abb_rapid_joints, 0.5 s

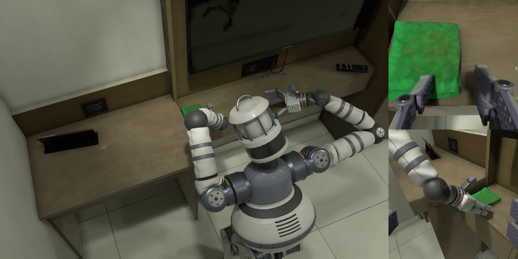R joints 154 93 81 138 127 43 -7, 344 -153 221, 46 82 -36, 84 -53 -13, 120. L joints 149 -4 36 103 59 42 125, 551 28 -29, 70 -1 -71, -1 -100 1, 50. Torso joints 365. Camera -495 500 1462, 55 -21 -81, -37 -93 -1
T_ROB_R: MoveAbsJ [153.9,93.0,81.2,138.5,127.4,43.5,-6.7], vmax, fine, tool0;
T_ROB_R: g_MoveTo 119.9;
T_ROB_L: MoveAbsJ [149.2,-3.5,35.9,102.8,58.9,42.3,125.2], vmax, fine, tool0;
T_ROB_L: g_MoveTo 50.1;
Set_torso [365.1];

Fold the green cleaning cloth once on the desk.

T_ROB_L: MoveAbsJ [149.2,-3.6,35.9,102.7,59.2,42.2,125.0], vmax, fine, tool0;
T_ROB_L: g_MoveTo 2.9;
